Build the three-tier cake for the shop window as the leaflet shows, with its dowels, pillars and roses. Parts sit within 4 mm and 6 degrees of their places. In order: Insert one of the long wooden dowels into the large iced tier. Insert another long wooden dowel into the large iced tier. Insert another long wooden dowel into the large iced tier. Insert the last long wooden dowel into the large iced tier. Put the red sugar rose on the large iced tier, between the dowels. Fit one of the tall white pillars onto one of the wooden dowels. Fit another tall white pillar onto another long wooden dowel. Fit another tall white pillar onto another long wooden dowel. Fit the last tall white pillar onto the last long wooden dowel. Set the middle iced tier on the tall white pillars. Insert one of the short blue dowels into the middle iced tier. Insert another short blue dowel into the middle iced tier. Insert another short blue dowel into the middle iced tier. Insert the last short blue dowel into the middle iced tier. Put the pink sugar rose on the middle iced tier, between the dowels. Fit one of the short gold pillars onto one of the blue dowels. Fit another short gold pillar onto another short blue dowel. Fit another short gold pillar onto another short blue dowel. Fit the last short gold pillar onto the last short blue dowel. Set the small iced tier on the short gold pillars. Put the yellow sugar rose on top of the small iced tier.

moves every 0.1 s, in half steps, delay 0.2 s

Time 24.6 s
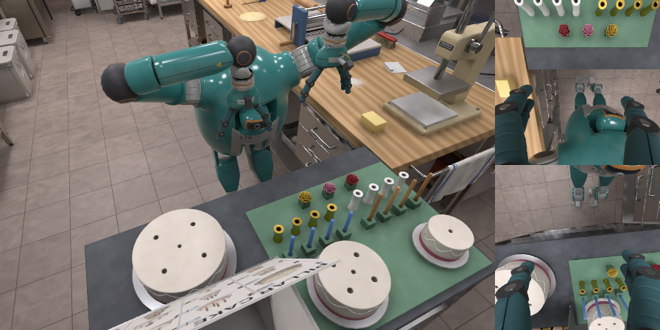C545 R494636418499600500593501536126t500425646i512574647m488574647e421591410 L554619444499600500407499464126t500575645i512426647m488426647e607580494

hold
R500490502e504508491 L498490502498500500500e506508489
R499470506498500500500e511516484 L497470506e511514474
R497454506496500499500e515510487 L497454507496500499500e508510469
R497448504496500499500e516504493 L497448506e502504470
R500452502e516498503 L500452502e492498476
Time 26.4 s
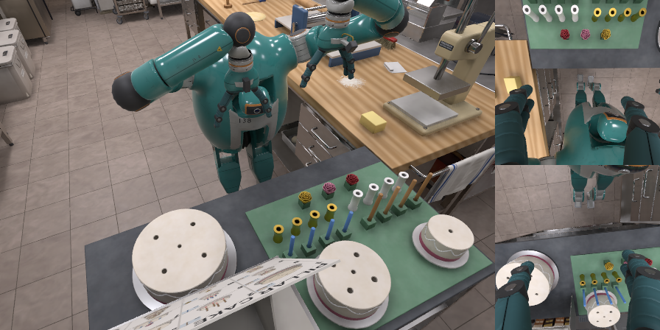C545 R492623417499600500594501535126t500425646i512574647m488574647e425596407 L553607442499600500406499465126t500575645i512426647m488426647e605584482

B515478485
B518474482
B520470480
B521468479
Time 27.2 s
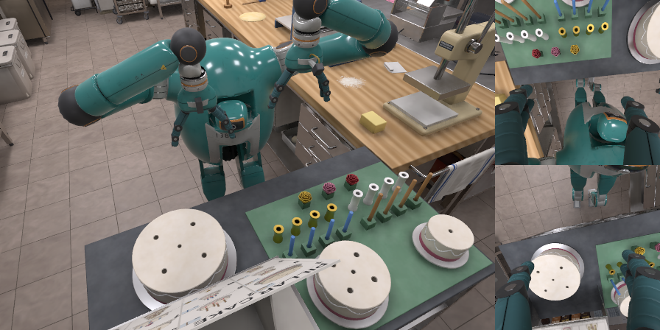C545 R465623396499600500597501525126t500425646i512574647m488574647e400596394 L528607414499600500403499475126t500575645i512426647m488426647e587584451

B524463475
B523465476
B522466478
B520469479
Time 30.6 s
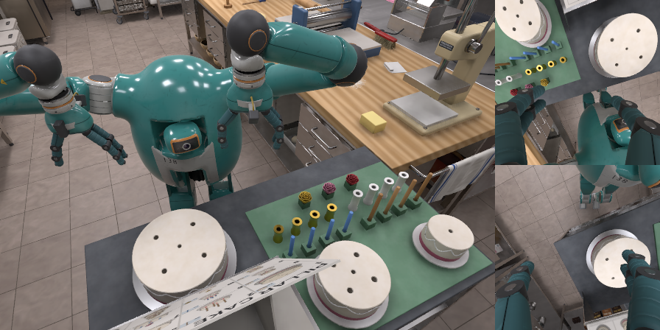C545 R398620377500600500600500508126t500425646i512574647m488574647e331586396 L505608374500600501400500498093t500557646i512447647m488447647e558582415

R423508536 L600536497501514498500t500493500i500511500m500511500e543526554
R428508534 L602536498501514498500t500492500i500511500m500511500
R447510526 L602538498499516497500t500491500i500512500m500512500
R465510518 L600540499499516497500t500491500i500512500m500512500
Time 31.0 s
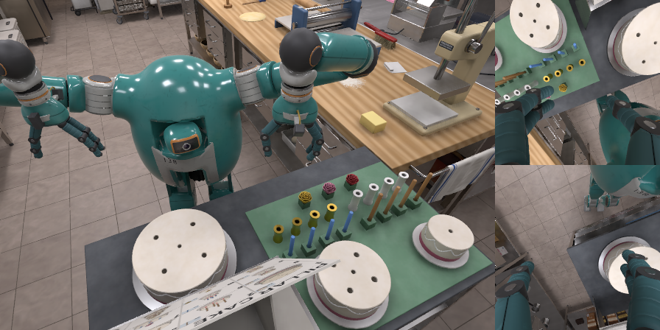C545 R384621384500600500600500508126t500425646i512574647m488574647e320589408 L524615374500600500400500507075t500551646i512459647m488459647e566586425

R482506508 L600540499501516498500t500491500i500512500m500512500
L601540499501516498500t500490500i500512500m500512500
L600540499499514497500t500489500i500506500m500506500
L599542501499514497500t500488499i500504499m500504499
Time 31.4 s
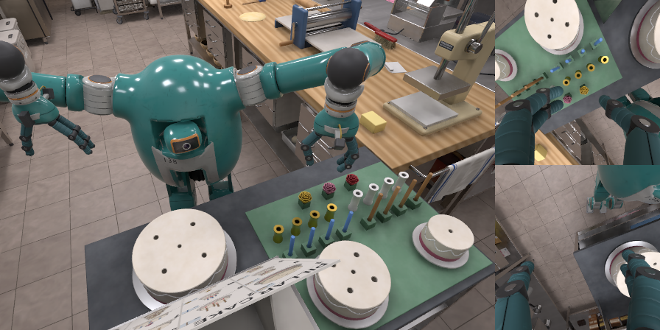C545 R377623388500600500600500508126t500425646i512574647m488574647e314591418 L549625373501600500402501520046t500538646i512475647m488475647e574593438

L598546502499514497500t500487499
L595546503499514497500t500492498i500508498m500508498
L589548503501512498500t500498500i500501500m500501500
L580550504501508498500t500494498i500503499m500503499
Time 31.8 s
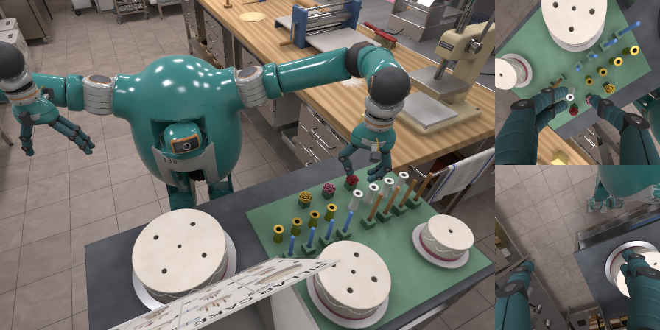C545 R377623388499600500600501508126t500425646i512574647m488574647e314591418 L571635373502600499405502530027t500524645i512480646m488480646e577596446

L555546502499506497500t500485495i500509497m500509497
L530538501t500499500i500500501m500500501
L510522502t500504503i500495502m500495502
L502506501t500507503
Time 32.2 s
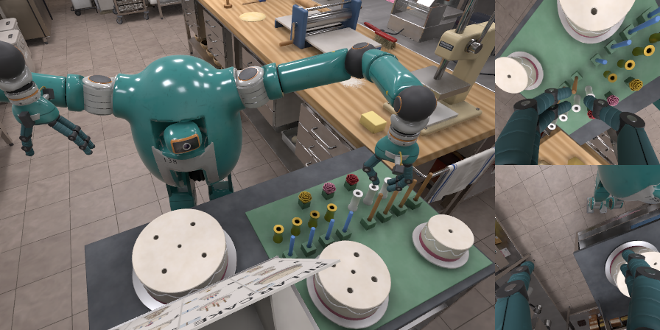C545 R377623387499600500600501508126t500425646i512574647m488574647e314591418 L584645374503600499406503535012t500515642i512486645m488486645e577598448

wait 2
Lt500501500
hold
L498500499
hold
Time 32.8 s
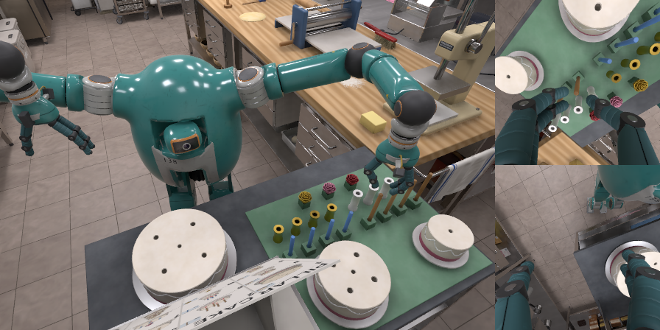C545 R377623387499600500600501508126t500425646i512574647m488574647e314591418 L584645374503600499406503535026t500522645i512479647m488479647e578598448

L499500497
hold
hold
hold
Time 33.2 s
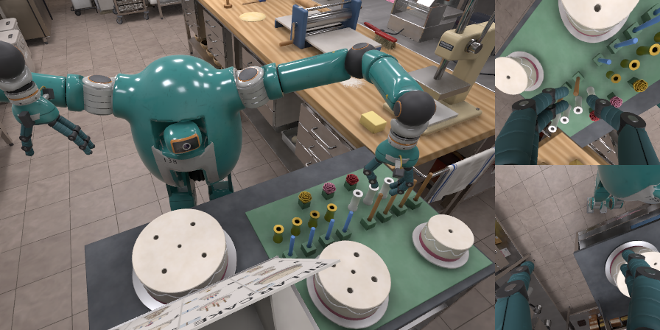C545 R377623387499600500600501508126t500425646i512574647m488574647e314591418 L584645374503600499406503535026t500522645i512479647m488479647e578598448

L500512504
L503528510
L503540514
L503550514
L503556510
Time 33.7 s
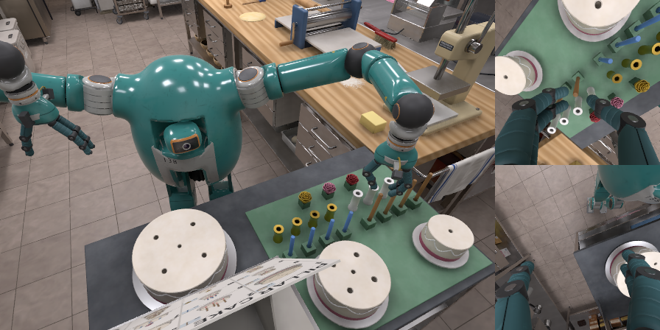C545 R377623387499600500600501508126t500425646i512574647m488574647e314591418 L584649375503600499406503535026t500522645i512479647m488479647e578599450

L501560503501502503500
L499554502
L500542500500500500500
L500524500
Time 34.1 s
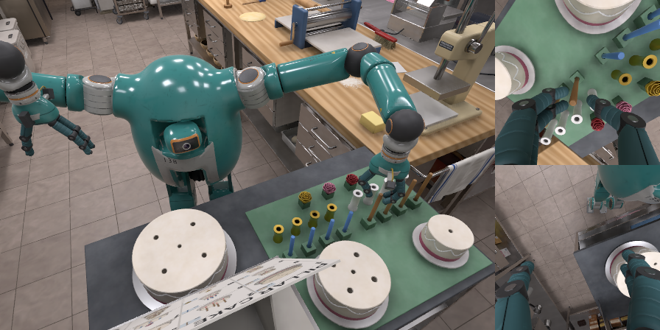C545 R377623387499600500600501508126t500425646i512574647m488574647e314591418 L585662376502600500406502535026t500522645i512479647m488479647e578600451

hold
hold
hold
Lt500495500i500505500m500505500
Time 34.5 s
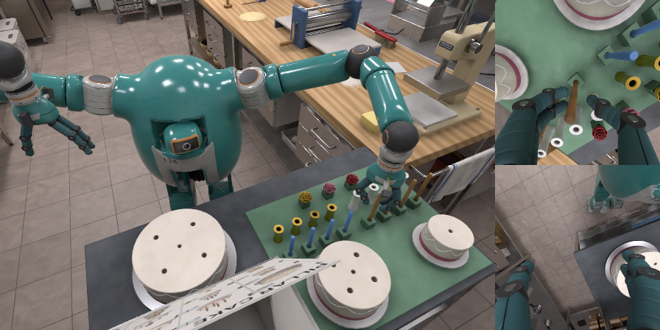C545 R377623387499600500600501508126t500425646i512574647m488574647e314591418 L585666376503600499406503535026t500522645i512479647m488479647e578601451

hold
Lt500495500i500506500m500506500
Lt500495500i500506500m500506500
Lt500495500i500506500m500506500
Lt500495500i500506500m500506500
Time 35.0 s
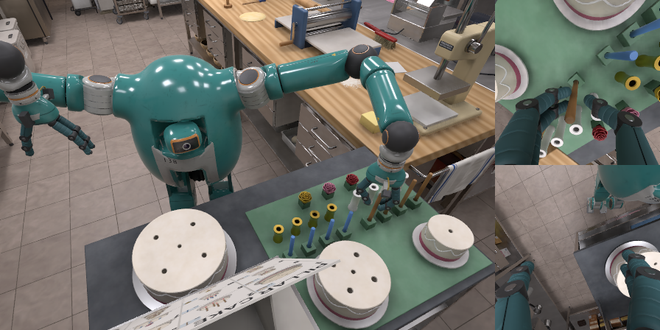C545 R377623387499600500600501508126t500425646i512574647m488574647e314591418 L585666376503600499406503535016t500517645i512484647m488484647e578601451

Lt500495500i500506500m500506500
Lt500495500i500506499m500506499
Lt500495500i500506499m500506499
Lt500499499i500502499m500502499
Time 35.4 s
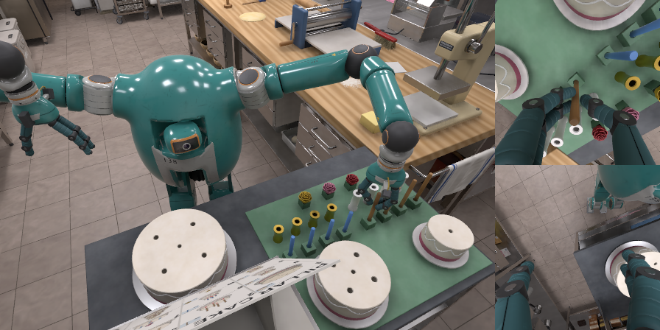C545 R377623387499600500600501508126t500425646i512574647m488574647e314591418 L585666376503600499406503535003t500511645i512491647m488491647e578601451

Lt500499499
Li500501499
Lt500497499i500502499m500502499
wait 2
L500482500
L500462500
L498448499
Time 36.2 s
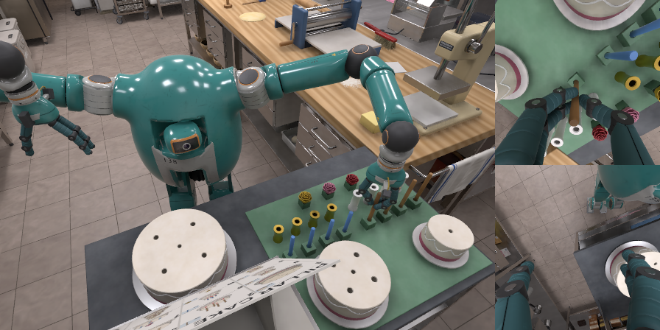C545 R377623387499600500600501508126t500425646i512574647m488574647e314591418 L585665376503600499406503535000t500510645i512493646m488493646e578600451

L493442497
L478430491
L460418486
L449412482
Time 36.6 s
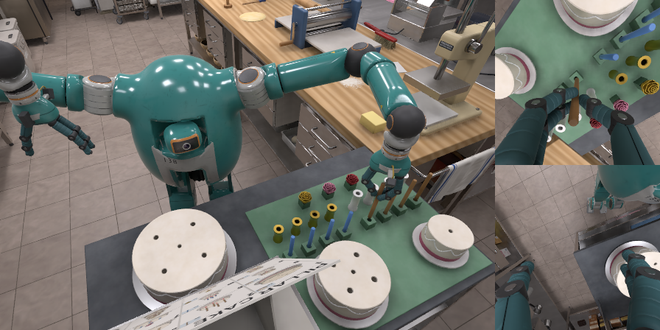C545 R377623388499600500600501508126t500425646i512574647m488574647e314591418 L582652376502600499406503535000t500510645i512493646m488493646e578599451

L445414480e488486465
L444428480e487482463
L444446480
L430470476500498500500
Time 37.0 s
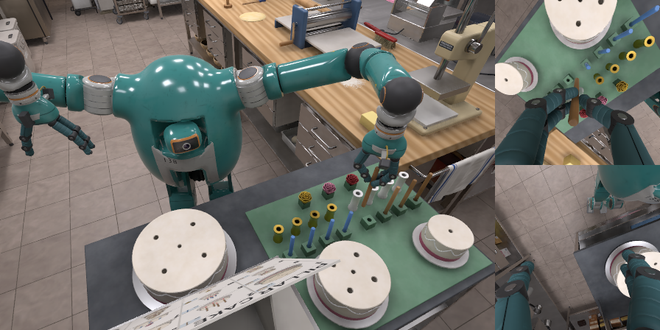C545 R377623387499600500600501508126t500425646i512574647m488574647e314591418 L572635372502600499407503535000t500510645i512493646m488493646e577597446

L414486472
L403494468500500500500
L399494466
L399496468
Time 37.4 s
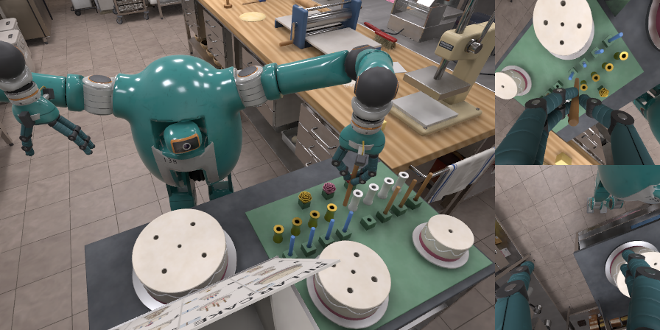C545 R377623387499600500600501508126t500425646i512574647m488574647e314591418 L555629367503600499406503535000t500510645i512493646m488493646e574595437

L399498468e470488441
L399500466e464488438
L399502466e459490436
L399502466e454490437
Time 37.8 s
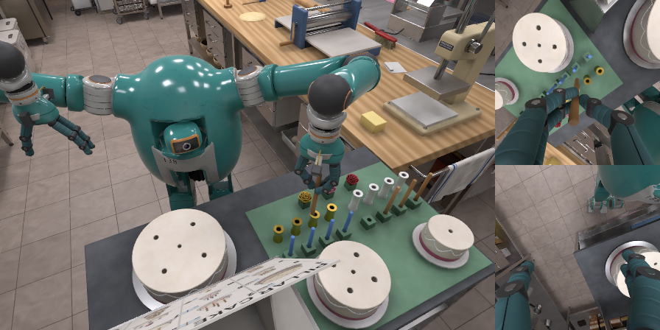C545 R377623387499600500600501508126t500425646i512574647m488574647e314591418 L533628360503600499406503535000t500510645i512493646m488493646e568593423

L399504466
L399504466
L399502468497500501500
L400504469
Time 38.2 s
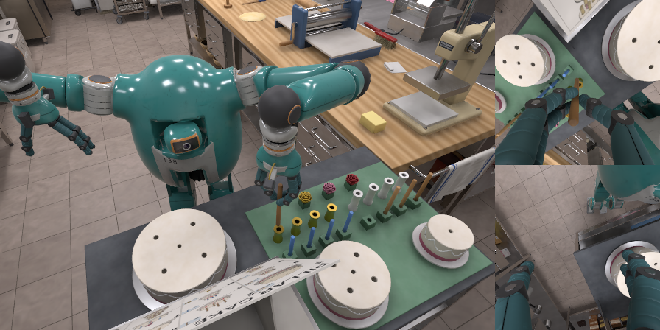C545 R377623387499600500600501508126t500425646i512574647m488574647e314591418 L511629352503600500406503535000t500510645i512493646m488493646e558591408

L401506467
L399506466e421492449
L399506466
L399508468
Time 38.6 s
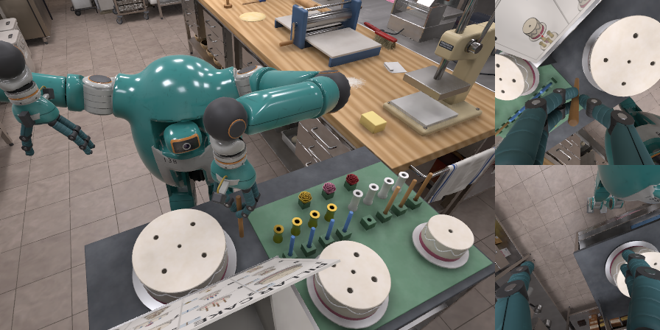C545 R377623387499600500600501508126t500425646i512574647m488574647e314591418 L486630344503600499406503535000t500510645i512493646m488493646e539589392

L400508469
L401510467
L401512467
L405514469
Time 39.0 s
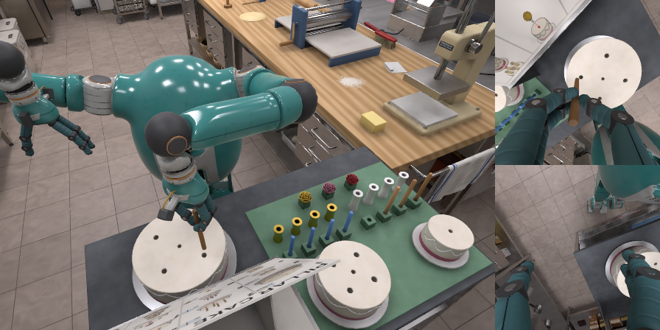C545 R377623387499600500600501508126t500425646i512574647m488574647e314591418 L463632337503600500406503535000t500510645i512493646m488493646e518590384

L414518472
L441522481
L466524489
L487516495
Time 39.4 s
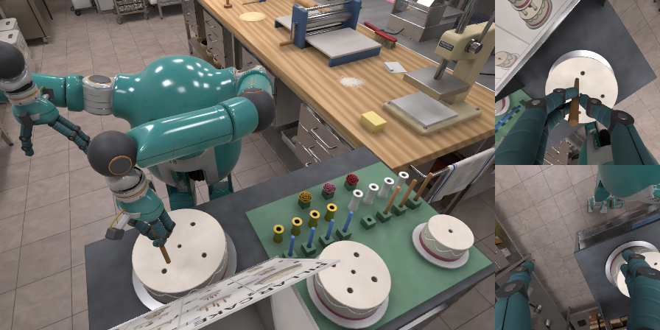C545 R377623387499600500600501508126t500425646i512574647m488574647e314591418 L446635332503600500406503535000t500510645i512493646m488493646e501592381

L496506499497502501500
hold
hold
L501508498503500499500
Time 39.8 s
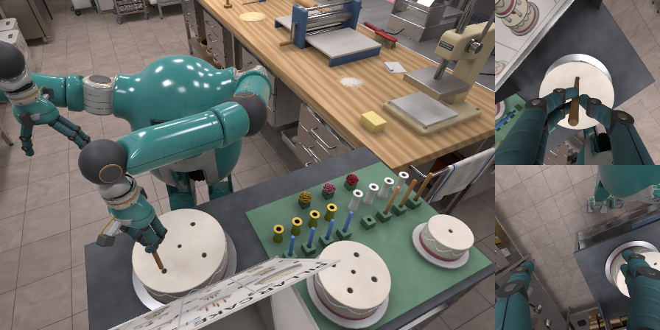C545 R377623387499600500600501508126t500425646i512574647m488574647e314591418 L443638330503600499406503535000t500510645i512493646m488493646e497594380

L501514498504500500500
L500520500
L502522501502500501500
L502520501
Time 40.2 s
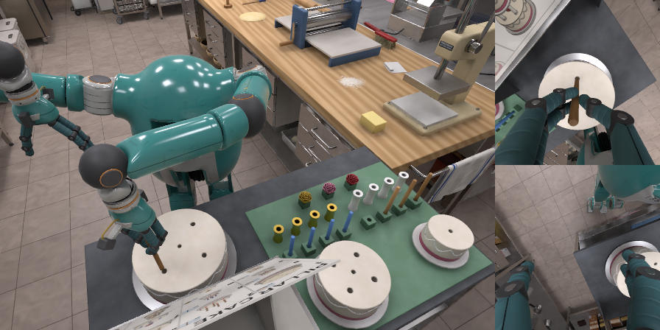C545 R377623387499600500600501508126t500425646i512574647m488574647e314591418 L443640330503600501407502535000t500510645i512493646m488493646e496595380

L500518500
L500518500
L500516500
L500510500
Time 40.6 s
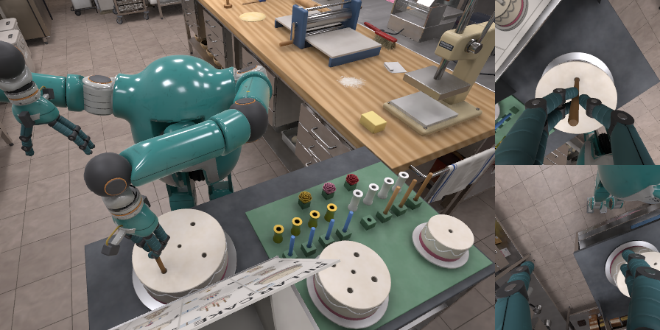C545 R377623387499600500600501508126t500425646i512574647m488574647e314591418 L443645330503600501407502535000t500510645i512493646m488493646e497598379

hold
L500500500
hold
L500502500
L500520500
L500542500
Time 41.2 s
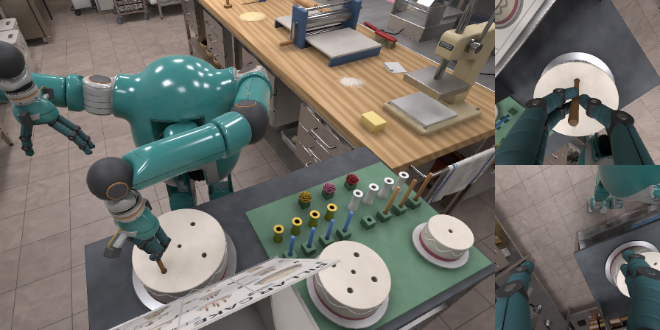C545 R377623387499600500600501508126t500425646i512574647m488574647e314591418 L444646330503600501406502535000t500510645i512493646m488493646e498598379

R500500500 L500560500
L500568500
L500560500
L500546500
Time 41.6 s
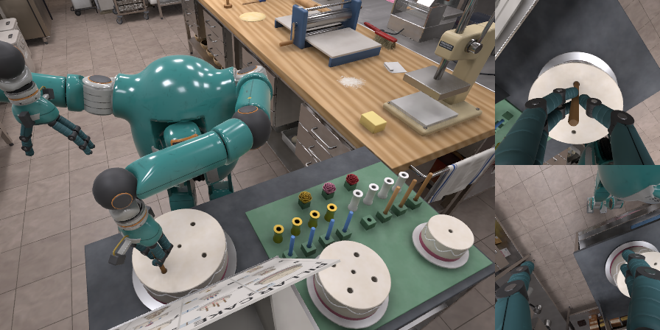C545 R377623387499600500600501508126t500425646i512574647m488574647e314591418 L444654330503600501406502535000t500510645i512493646m488493646e499602378

L500526500
hold
hold
hold
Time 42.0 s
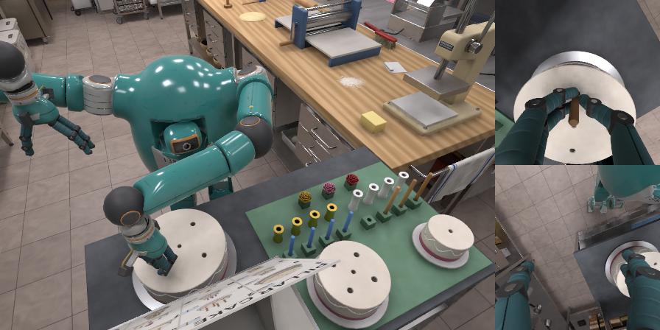C545 R377623388499600500600501508126t500425646i512574647m488574647e314591418 L444665330503600501406502535000t500510645i512493646m488493646e500607376

Lt500501500i500498500m500498500
Lt500508500i500491500m500491500
Lt500512500i500487500m500487500
Li500488500m500488500
hold
Lm500497500
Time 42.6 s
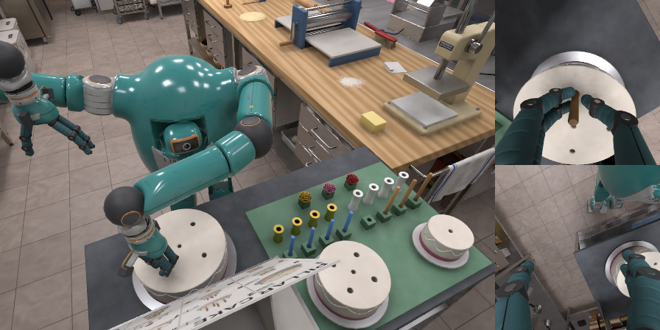C545 R377623388499600500600501508126t500425646i512574647m488574647e314591418 L444665330503600501406502535017t500518645i512484646m488484646e500608376

Li500499500
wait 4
L500498500
L500488500
L500478500
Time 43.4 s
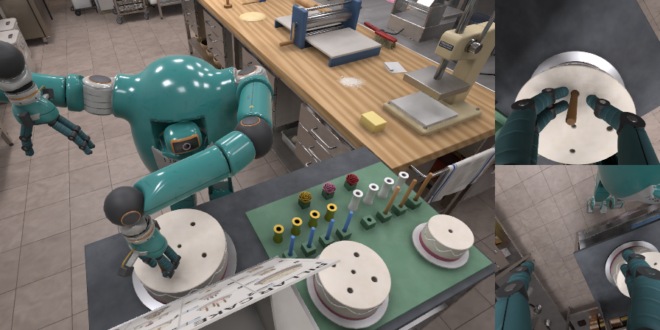C545 R377623388499600500600501508126t500425646i512574647m488574647e314591418 L444665330503600501406502535026t500522645i512479646m488479646e500607376

L500462500
L500450500
L504440501
L515438506
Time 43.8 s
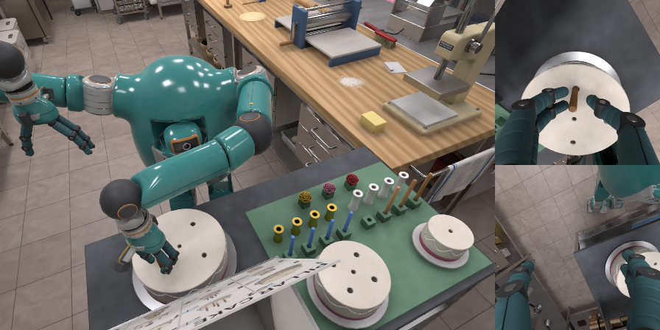C545 R377623388499600500600501508126t500425646i512574647m488574647e314591418 L444657330503600501406502535026t500522645i512479646m488479646e499603377

L539452511
L563470521e567474511
L583484529
L597488532
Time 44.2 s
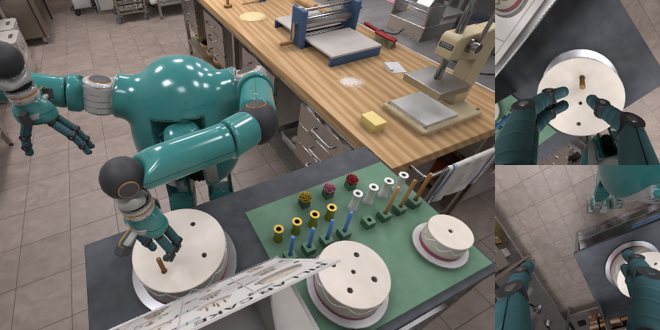C545 R377623388499600500600500508126t500425646i512574647m488574647e314591418 L451646333503600501407502535026t500522645i512479646m488479646e507597379

L603494534
L600494535
L600496535
L601496534
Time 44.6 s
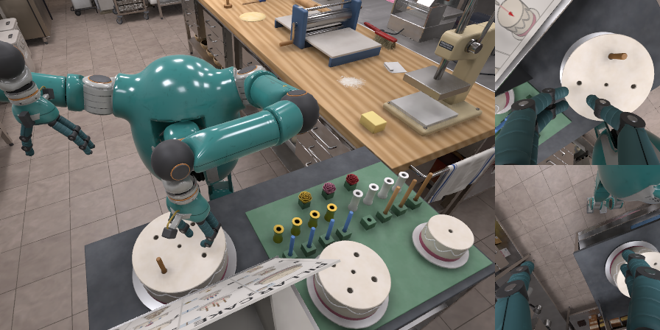C545 R377623387499600500600500508126t500425646i512574647m488574647e314591418 L471644339503600500406502535026t500522645i512479646m488479646e525596384

L601496534
L601496534
L601498534e573496561
L601500534
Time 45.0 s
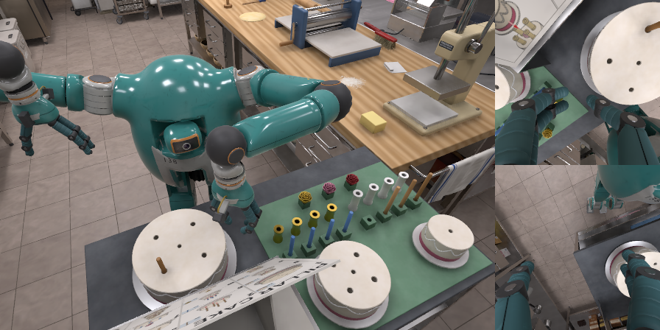C545 R377623388500600500600500508126t500425646i512574647m488574647e314591418 L493643347503600500407502536026t500522645i512479646m488479646e545596394

L600500535
L600500535
L601500534
L601500534
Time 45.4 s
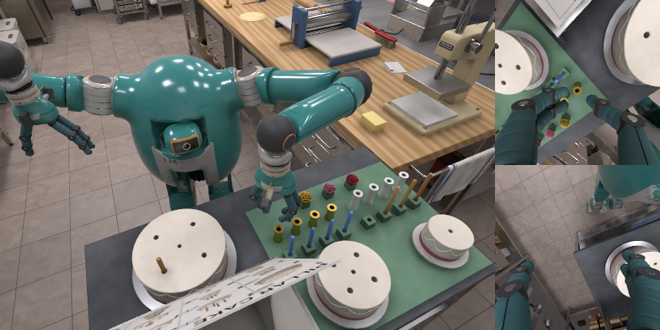C545 R377623388500600500600500508126t500425646i512574647m488574647e314591418 L515643355502600500407502535026t500522645i512479646m488479646e560596408

L601500534
L601502534498498499500
L601502534
L601502534
